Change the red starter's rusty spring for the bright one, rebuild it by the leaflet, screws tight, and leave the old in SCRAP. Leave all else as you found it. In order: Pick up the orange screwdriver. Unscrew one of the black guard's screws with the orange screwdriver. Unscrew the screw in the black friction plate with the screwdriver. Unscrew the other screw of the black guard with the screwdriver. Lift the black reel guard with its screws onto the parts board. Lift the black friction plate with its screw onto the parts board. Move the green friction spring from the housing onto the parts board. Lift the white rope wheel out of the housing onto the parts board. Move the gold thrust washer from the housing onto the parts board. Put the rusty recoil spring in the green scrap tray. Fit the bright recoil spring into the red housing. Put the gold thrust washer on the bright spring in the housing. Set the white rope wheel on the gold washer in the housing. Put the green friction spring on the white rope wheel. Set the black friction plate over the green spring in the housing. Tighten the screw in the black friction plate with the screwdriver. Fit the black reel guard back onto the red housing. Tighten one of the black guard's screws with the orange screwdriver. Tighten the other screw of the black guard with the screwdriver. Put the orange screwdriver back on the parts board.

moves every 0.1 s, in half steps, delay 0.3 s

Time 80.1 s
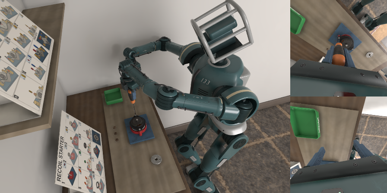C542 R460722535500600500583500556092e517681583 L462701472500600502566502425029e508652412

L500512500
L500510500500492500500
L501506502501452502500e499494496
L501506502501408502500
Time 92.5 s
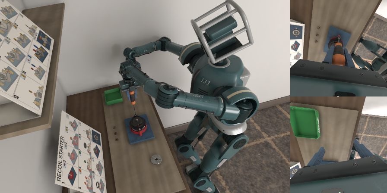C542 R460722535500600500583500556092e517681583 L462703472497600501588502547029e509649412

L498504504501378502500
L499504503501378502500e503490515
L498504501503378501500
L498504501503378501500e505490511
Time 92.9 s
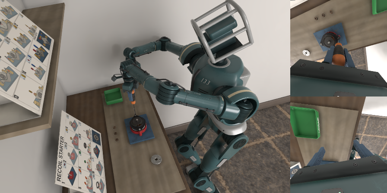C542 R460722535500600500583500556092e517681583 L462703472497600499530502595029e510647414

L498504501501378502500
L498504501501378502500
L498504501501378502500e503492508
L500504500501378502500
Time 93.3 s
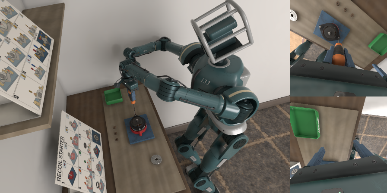C542 R460722535500600500583500556092e517681583 L462703472499600497436502577029e511645417

L500504500501386502500
L500504500500428500500e503494505
L498506501500472500500
hold
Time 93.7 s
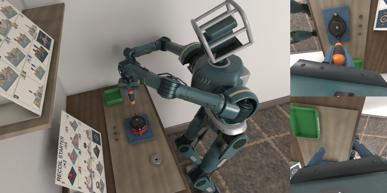C542 R460722535500600500583500556092e517681583 L462703472501600497400501500029e512643419

hold
L500496500
L500488500500510500500
L498486501500550500500
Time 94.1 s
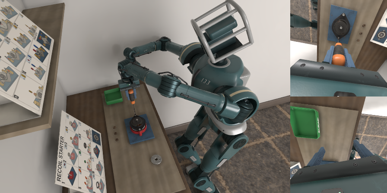C542 R460722535500600500583500556092e517681583 L462703472502600498403501478029e512642420

L500490500500594500500
L500496500502618499500e497502492
L500500500502620499500
L501500502500620500500
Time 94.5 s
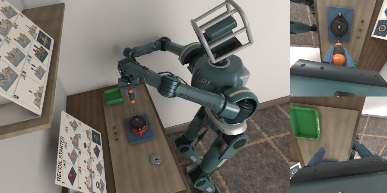C542 R460722535500600500583500556092e517681583 L461701472501600497400501502029e512642420

L501500502500622500500
L501498502499624498500e496508491
L501500502499622498500
L501500502500622500500e497506488
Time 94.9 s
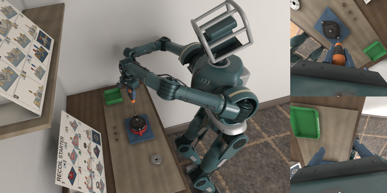C542 R460722535500600500583500556092e517681583 L462701472498600498437501578029e511643417

L502500499500622500500
L502498499500622500500
L502500499499622498500e496510491
L500500500499622498500
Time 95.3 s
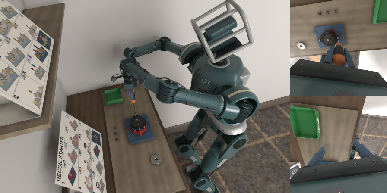C542 R460722535500600500583500556092e517681583 L462701473497600499521501598029e510645415

L500500500500620500500
L499500498500620500500e497512492
L501500497500622500500
L500498500500622500500
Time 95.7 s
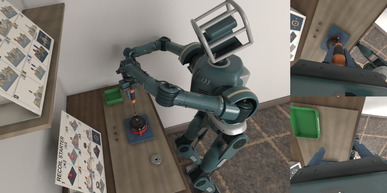C542 R460722535500600500583500556092e517681583 L462701473498600502589501546029e509648413

L500500500499624498500e499510506
L500500500499622498500
L499498498500620500500
L499500498500622500500e499508506
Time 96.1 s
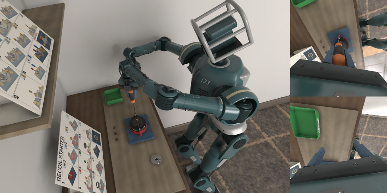C542 R460722535500600500583500556092e517681583 L462701472499600503596502471029e508651411

L499502498500614500500
L500506500500572500500
L501512502500530500500
L501512502
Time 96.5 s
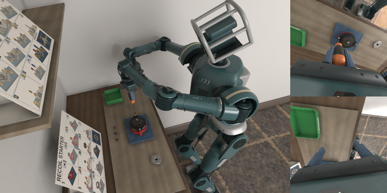C542 R460722535500600500583500556092e517681583 L462701472502600502528501404029e508653413

L500510500500494500500
L500506500502456499500
L500504500501416502500e500490493
L501504502501396502500
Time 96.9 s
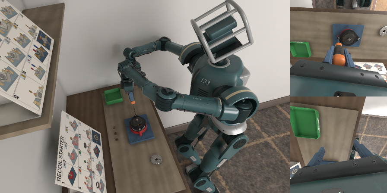C542 R460722535500600500583500556092e517681583 L462703472502600501506501400029e508655413

L501504502500392500500
L499504503502392499500e503492493
L499504503502390499500
L501504502503390501500
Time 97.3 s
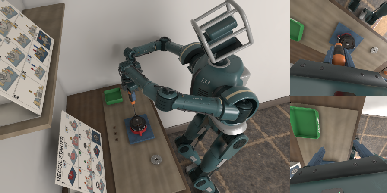C542 R460722535500600500583500556092e517681583 L462703472501600502553502415029e508653412

L501504502503390501500e501490494
L499504503502392499500
L499504503502392499500
L499504503500390500500e504488507
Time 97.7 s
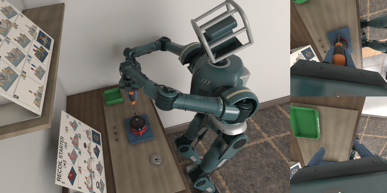C542 R460722535500600500583500556092e517681583 L462703472498600502599502486029e508652411

L499504503503390501500
L499504503503390501500
L499504503503390501500e503488508
L498504504503392501500
